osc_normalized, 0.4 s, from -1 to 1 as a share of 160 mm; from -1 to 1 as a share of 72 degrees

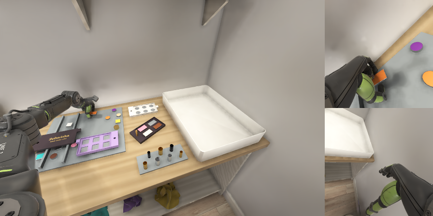R 378 -303 242, 0 0 -100, 100 0 0, 96, tips 15 -12 123, 21 106 124, 4 106 125, -13 107 122, -28 104 102. L 515 687 4, -1 0 -100, -85 -52 0, 22, tips 17 -21 106, 17 -73 107, 6 -44 74, -10 -40 66, -22 -39 60. Base. Camera 101 34 545, 73 31 -61, 39 -92 0

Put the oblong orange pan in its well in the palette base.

[0.000, 0.000, 0.000, 0.000, 0.000, 0.000, -1.00, 0.000, 0.000, 0.000, 0.000, 0.000, 0.000, 0.000, 0.000, 0.000, 0.000, 0.000, 0.000, 0.000, 0.000, 0.000, 0.000, 0.000, 0.000, 0.003, 0.000, 0.000, 0.62, 0.000, -0.034, -0.004, 0.003, 0.032, 0.003, 0.000, 0.000, 0.000, 0.000, 0.000, 0.000, 0.000, 0.000, 0.000, 0.000, 0.000, 0.000]
